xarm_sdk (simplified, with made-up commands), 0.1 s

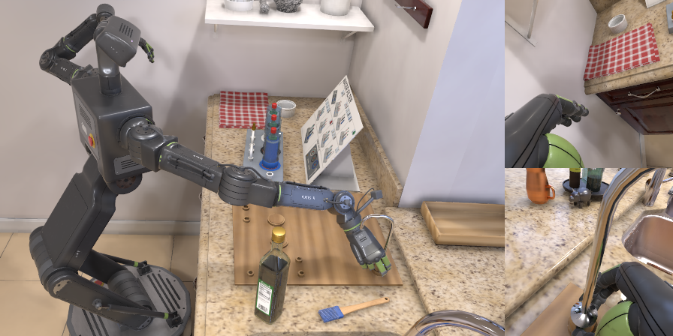R 510 -767 41, 47 -11 -87, -24 -97 -1, 27, tips 15 25 124, 24 67 125, 6 66 125, -10 41 58, -22 40 53. L 260 402 250, 0 -1 -100, -100 0 0, 96, tips 15 12 123, 21 -106 124, 4 -106 125, -13 -107 122, -28 -104 102. Base. Camera -378 -1350 1022, 48 67 -57, 84 -54 7
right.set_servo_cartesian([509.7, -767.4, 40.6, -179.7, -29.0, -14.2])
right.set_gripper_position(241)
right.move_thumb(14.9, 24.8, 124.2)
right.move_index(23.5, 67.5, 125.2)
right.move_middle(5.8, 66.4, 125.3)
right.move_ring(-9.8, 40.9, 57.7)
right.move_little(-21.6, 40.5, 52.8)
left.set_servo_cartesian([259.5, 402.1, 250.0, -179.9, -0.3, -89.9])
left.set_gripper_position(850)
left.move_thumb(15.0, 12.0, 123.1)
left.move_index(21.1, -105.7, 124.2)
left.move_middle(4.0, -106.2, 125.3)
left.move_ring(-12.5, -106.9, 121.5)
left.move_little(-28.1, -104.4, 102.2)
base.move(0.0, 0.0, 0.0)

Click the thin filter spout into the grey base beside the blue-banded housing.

right.set_servo_cartesian([509.3, -767.6, 43.8, -179.7, -29.0, -14.3])
right.set_gripper_position(108)
right.move_thumb(16.3, 43.4, 119.2)
right.move_index(22.5, 59.0, 123.1)
right.move_middle(5.5, 57.1, 122.1)
right.move_ring(-9.8, 41.5, 56.6)
right.move_little(-21.6, 41.4, 50.9)
left.set_servo_cartesian([259.4, 402.0, 250.1, -179.9, -0.3, -89.9])
